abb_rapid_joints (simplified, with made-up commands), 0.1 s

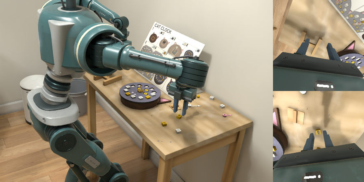R joints 89 58 -111 113 -99 70 -146, 402 -260 817, 0 0 -100, 38 -93 0, 31. L joints 103 55 -116 124 -92 73 -88, 367 214 879, -1 0 -100, 42 -91 0, 60. Torso joints 365. Base. Camera -382 -1105 1519, 48 74 -47, 85 -53 4
T_ROB_R: MoveAbsJ [88.8,58.4,-110.6,112.6,-99.1,70.2,-146.2], v10, fine, tool0;
T_ROB_R: g_MoveTo 31.0;
T_ROB_L: MoveAbsJ [102.6,54.9,-115.7,123.7,-91.9,73.3,-87.7], v10, fine, tool0;
T_ROB_L: g_MoveTo 59.9;
Set_torso [364.9];
Set_base [0.0,0.0,0.0];

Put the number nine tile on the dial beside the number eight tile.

T_ROB_R: MoveAbsJ [87.4,57.5,-111.9,111.4,-100.6,68.0,-146.1], v150, fine, tool0;
T_ROB_L: MoveAbsJ [102.7,54.9,-115.7,123.7,-91.9,73.4,-87.8], v10, fine, tool0;
